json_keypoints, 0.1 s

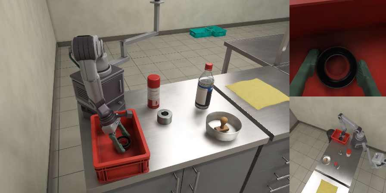R 268 -127 845, 37 19 -91, 47 -88 1, 69. Camera 730 -548 1488, -53 64 -56, 78 63 -1
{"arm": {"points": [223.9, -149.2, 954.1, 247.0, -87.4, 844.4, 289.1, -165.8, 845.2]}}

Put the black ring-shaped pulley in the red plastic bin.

{"arm": {"points": [224.0, -149.2, 950.1, 242.5, -79.0, 840.4, 293.6, -174.2, 841.2]}}
